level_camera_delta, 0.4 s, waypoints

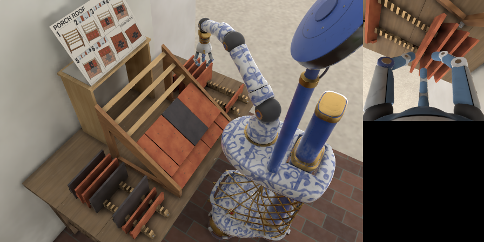R 113 1227 1445, 0 100 -4, -83 2 56, 40, tips 0 -28 147, 24 14 147, -24 14 147. Base. Camera 2173, -1 78 63, 100 1 0

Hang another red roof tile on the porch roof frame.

R515567542504498500500t500500500i500500500m500500500 B500500500
